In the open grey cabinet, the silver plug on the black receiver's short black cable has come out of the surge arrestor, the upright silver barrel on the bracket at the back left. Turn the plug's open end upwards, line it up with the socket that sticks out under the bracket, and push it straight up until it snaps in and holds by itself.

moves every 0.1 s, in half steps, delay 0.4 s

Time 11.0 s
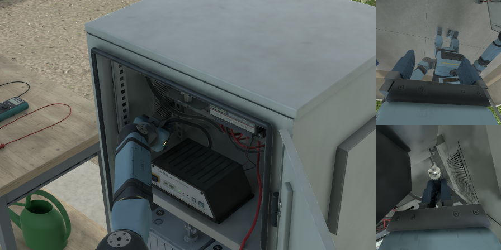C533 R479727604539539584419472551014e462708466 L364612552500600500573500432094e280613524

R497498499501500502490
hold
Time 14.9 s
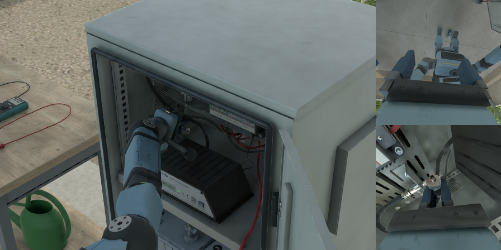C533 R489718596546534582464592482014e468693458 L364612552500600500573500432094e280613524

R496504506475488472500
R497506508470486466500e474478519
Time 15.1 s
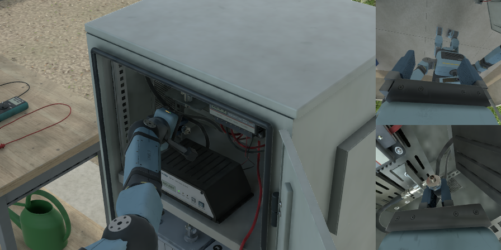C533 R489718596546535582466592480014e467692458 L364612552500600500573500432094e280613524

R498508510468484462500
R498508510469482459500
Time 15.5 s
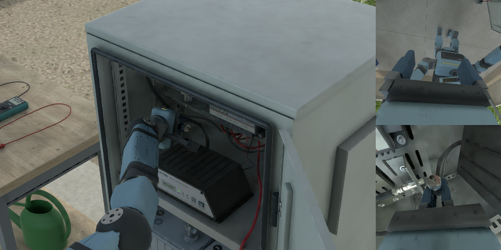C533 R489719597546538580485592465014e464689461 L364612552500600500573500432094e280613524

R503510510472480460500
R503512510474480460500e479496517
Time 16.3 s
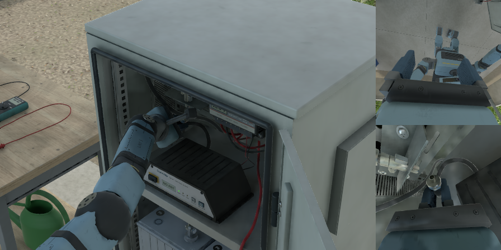C533 R489723602550542576549559435014e455687469 L364612552500600500573500432094e280613524

R517504516494494478500
R512504512495494485500
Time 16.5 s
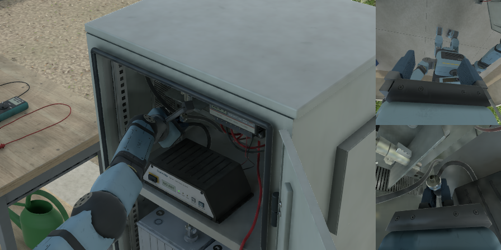C533 R490725603550543575562543434014e453689471 L363612552500600500573500432094e280613524

R509502505496498491500
R506500499498500496500
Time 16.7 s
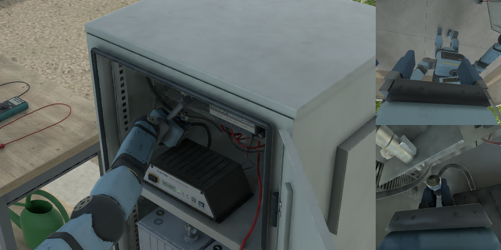C533 R491726605551542576571530436014e452693473 L364612552500600500573500432094e280613524

hold
hold
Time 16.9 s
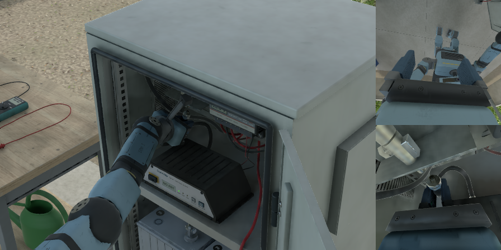C533 R493726607552540576574525437014e449696475 L364612552500600500573500432094e280613524

R503498505494500501500
R505498511492500502500
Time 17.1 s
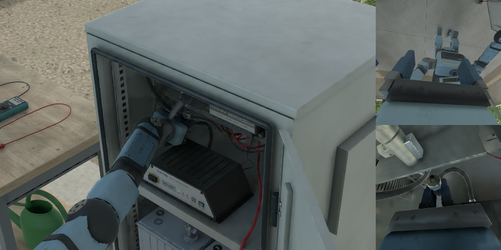C533 R494727608552538576576520438014e448697476 L363612552500600500573500432094e280613524

R504498509494500501500
R504496507
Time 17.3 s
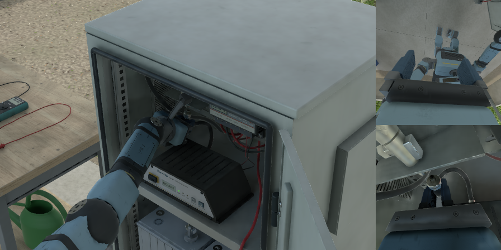C533 R494727608552538576576520438014e448697476 L364612552500600500573500432094e280613524

R502494504
R502492499
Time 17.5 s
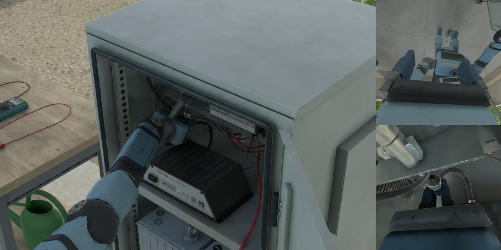C533 R494726609552539576576519438014e447698477 L364612551500600500573500432094e280613524

R498490496
R495490494
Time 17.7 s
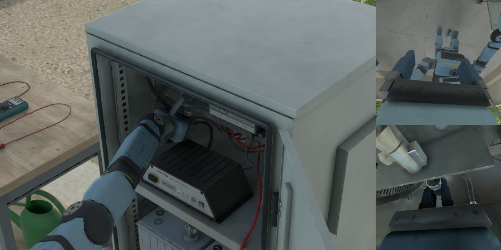C533 R494726610551541575576519438014e445701478 L363612552500600500573500432094e280613524

R492490493
R492490493
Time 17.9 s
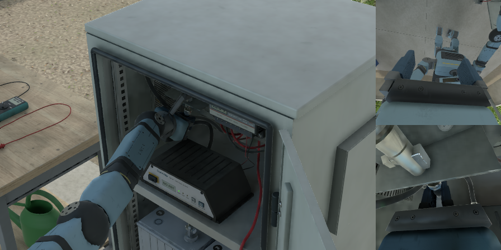C533 R494726610551541575576519438014e443702480 L364612552500600500573500432094e280613524

R496490500501500497500
R501490506503500496500
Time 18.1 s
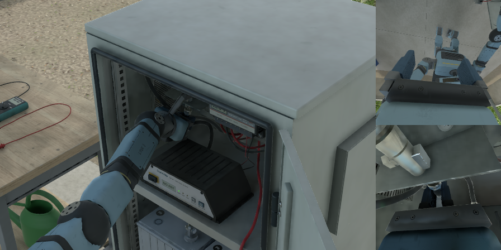C533 R494726610551542575576519438014e443701479 L364612552500600500573500432094e280613524

R504490509
R504490509
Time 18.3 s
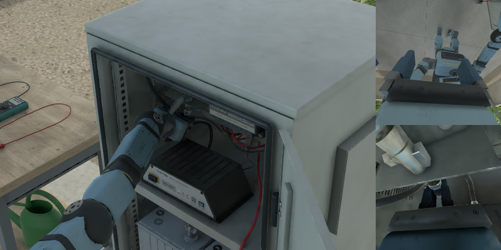C533 R494726610551542575576519437014e445699478 L364612552500600500573500432094e280613524

R501492502
R496494495
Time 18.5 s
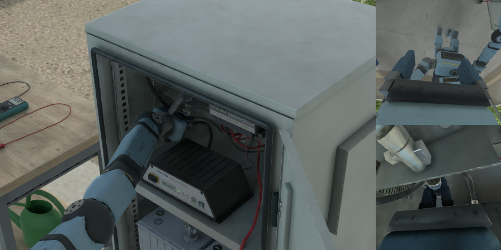C533 R493726610551542575576519437014e445700478 L364612552500600500573500432094e280613524

R495494494495498494500
R495494494495498489500
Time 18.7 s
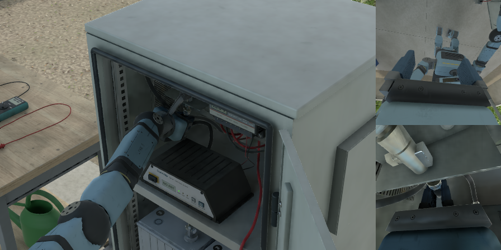C533 R494726611551540576576520438014e442702480 L364612552500600500573500432094e280613524

R501492497501498479500
R510490502503496470500
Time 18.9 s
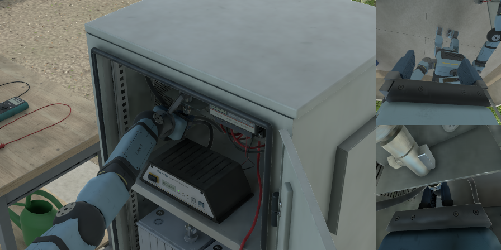C533 R494725612552540576575520438014e441703481 L364612552500600500573500432094e280613524

R513486498497496470500e502504499
R510484493489498477500e507504496
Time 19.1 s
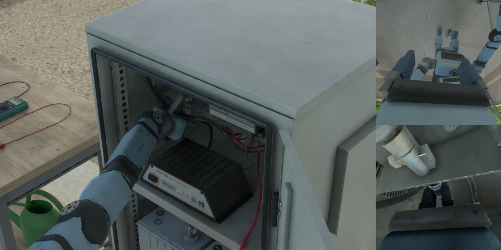C533 R494725611552540575576519438014e443701480 L364612552500600500573500432094e280613524

R507482492
hold
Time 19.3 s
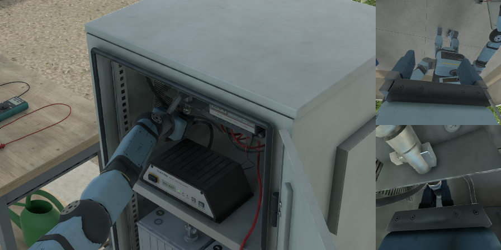C533 R494725611554537576577515438014e443701479 L364612552500600500573500432094e280613524

R502484495497500495500
hold
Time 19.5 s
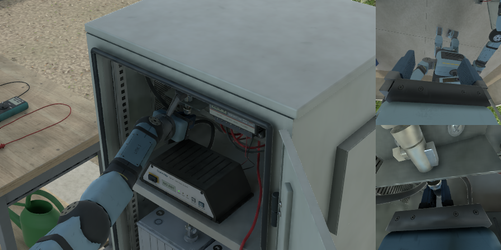C533 R495725611556531577579507439014e443701479 L364612552500600500573500432094e280613524

hold
R500478496
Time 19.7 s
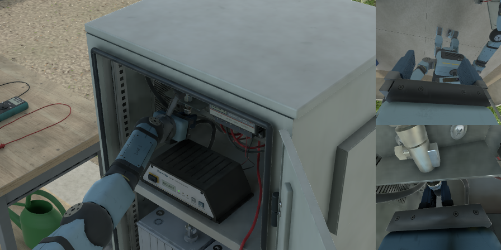C533 R496725611557531576580502440014e444702479 L364612552500600500573500432094e280613524

R500472496
R500466496
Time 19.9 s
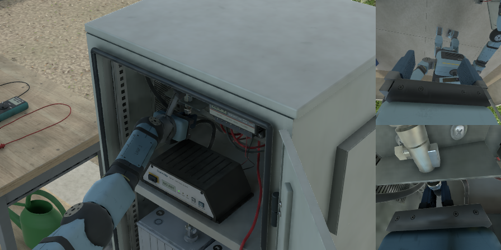C533 R496725611557531576580501440014e444702479 L364612552500600500573500432094e280613524

R499462494
R499458494498500496500
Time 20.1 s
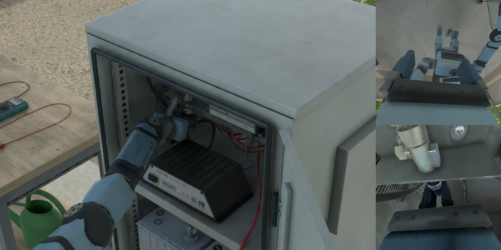C533 R496725611557531576580501440014e444702479 L364612552500600500573500432094e280613524

R496460493
hold
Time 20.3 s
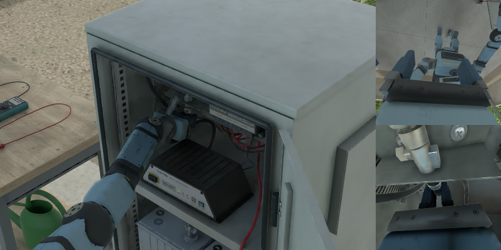C533 R496725611557531576580501440014e444702479 L364612552500600500573500432094e280613524

hold
hold
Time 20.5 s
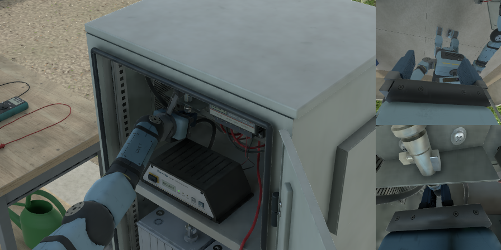C533 R496724611557530576580501440014e445701478 L365612552500600500573500432094e280613524

hold
R500476496
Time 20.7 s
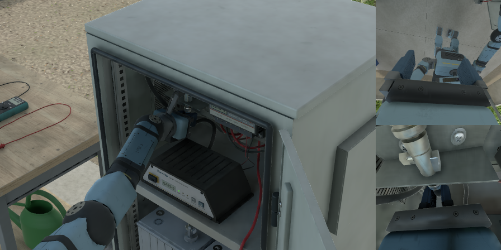C533 R496724611557531576580501440014e445701478 L365612553500600500573500432094e280613524

R502492499
R502500499
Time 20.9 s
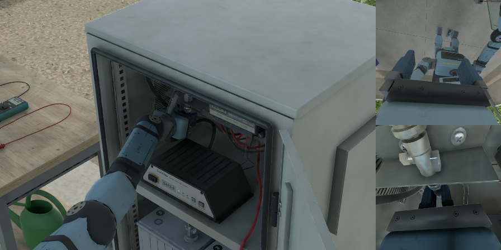C533 R496724611557531576580501440014e445700478 L365612553500600500573500432094e280613524

R502506499
R502508499
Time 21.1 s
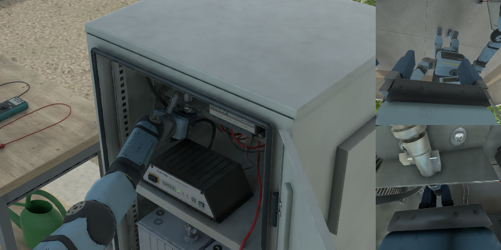C533 R496724611557531576580501440014e445700478 L365612553500600500573500432094e280613524

hold
hold
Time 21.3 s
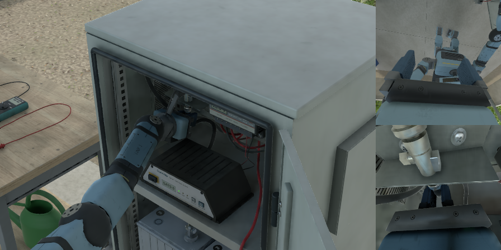C533 R496724611557530576580501440014e443702479 L364611551500600500573500432094e280613524

hold
R502508499497500499530
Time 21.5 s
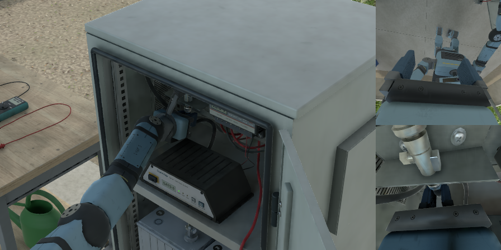C533 R496724611557529576580501440014e443703480 L363612552500600500573500432094e280613524

hold
hold
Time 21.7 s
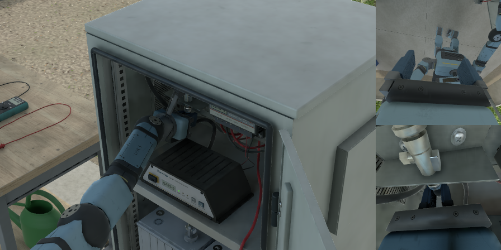C533 R496724611557529577580501440014e443703480 L363612551500600500573500432094e280613524

hold
R493502495496500502500
R484498486
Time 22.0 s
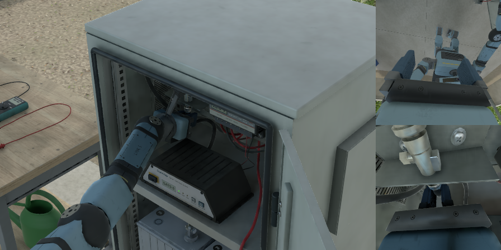C533 R496724611557529577580501440018e443703480 L363612552500600500573500432094e280613524

R474492475495498504500
R466486463492498506500
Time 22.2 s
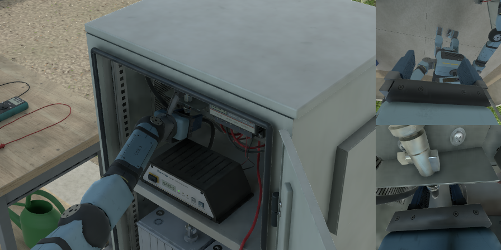C533 R497724611557530576580500440044e443703480 L364612552500600500573500432094e280613524

R456480450490498507500e546426449
R444476440489498510500e543420443
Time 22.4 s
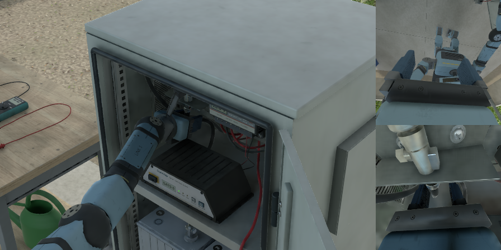C533 R496724611557531576580500440044e444702479 L364612552500600500573500432094e280613524

R442474432489498510500e540426440
R449472427488498508500e536432438
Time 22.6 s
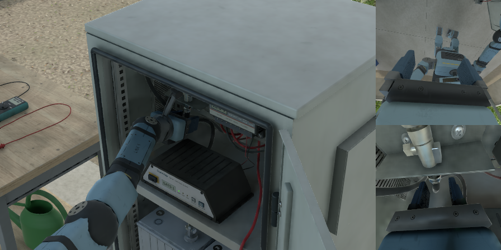C533 R494724609557532576580500440044e449697475 L364612552500600500573500432094e280613524

R456474424488500508503e532438438
R459474420489500510500e527442438
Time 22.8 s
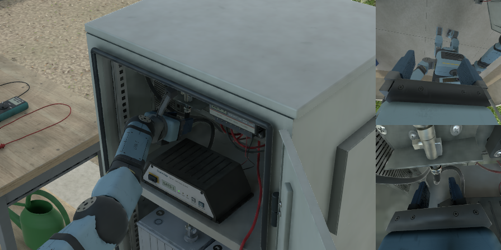C533 R490722604556535575580500441044e454689470 L364612552500600500573500432094e280613524

R458478418487498511504
R454480420487496509500
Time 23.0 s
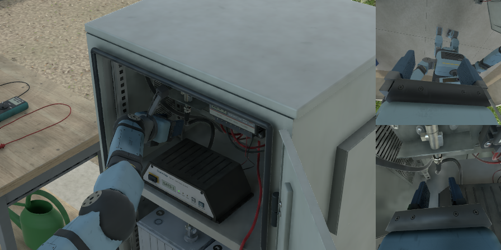C533 R483719595553541574581500441044e459681463 L364612552500600500573500432094e280613524

R456484428490492507505
R464490440492490506500
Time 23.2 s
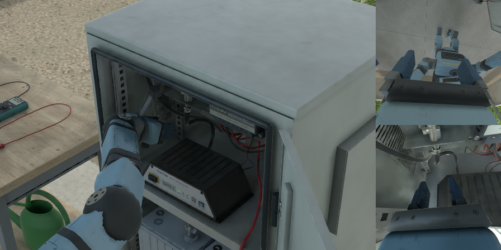C533 R479716589552544573581500442044e463674456 L363612552500600500573500432094e280613524

R473494453491492504500e510476462
R479496466493494504500e505480473
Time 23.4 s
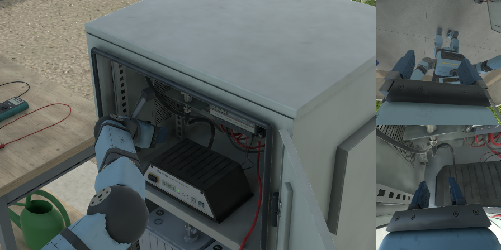C533 R473713577550550570581500442044e466668448 L364612552500600500573500432094e280613524

R485496478
R493500490499498503500
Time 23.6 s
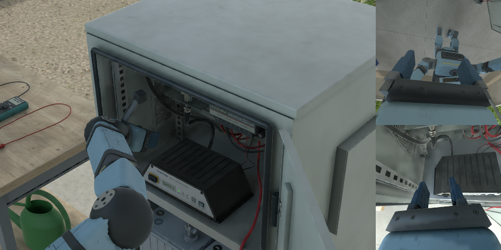C533 R468711569547554570583500444049e469664442 L364612552500600500573500432094e280613524

hold
R501500502498500501500
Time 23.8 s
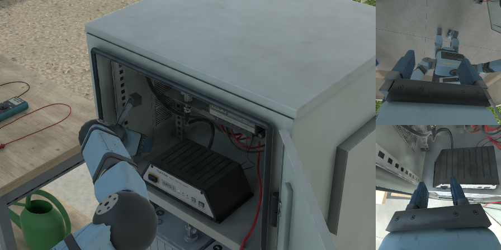C533 R465710563544557570585500447049e470661437 L364612551500600500573500432094e280613524

hold
hold
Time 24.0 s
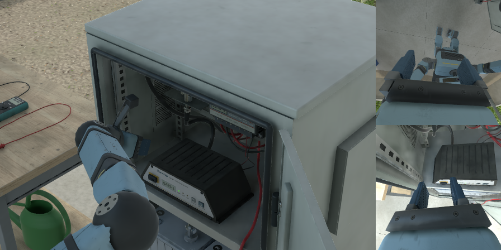C533 R464710561543558570585500448049e471660435 L364612551500600500573500432094e280613524

hold
hold
